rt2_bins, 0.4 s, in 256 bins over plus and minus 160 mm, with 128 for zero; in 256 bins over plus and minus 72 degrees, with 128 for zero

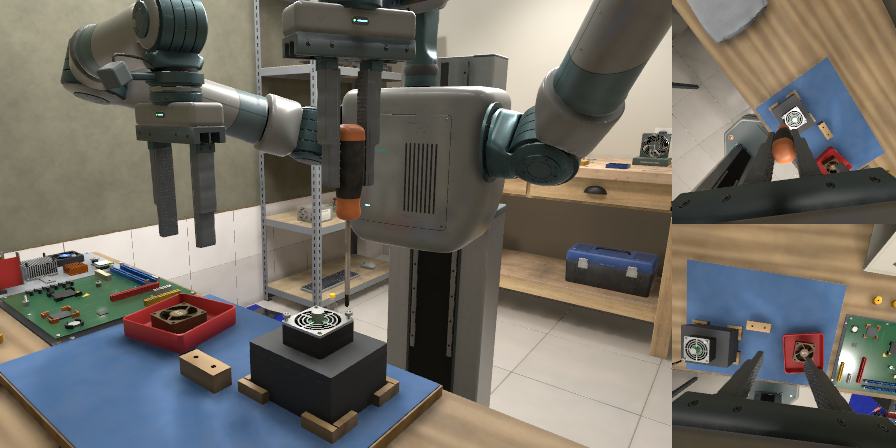R 531 -112 184, 0 0 -100, -10 -99 0, 74. L 499 121 273, 0 0 -100, 84 -54 0, 29. Base. Camera 941 402 340, -81 -54 -23, -56 83 0

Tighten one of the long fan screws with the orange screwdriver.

0 128 129 128 128 128 128 107 128 129 127 128 128 128 255 128 128 128
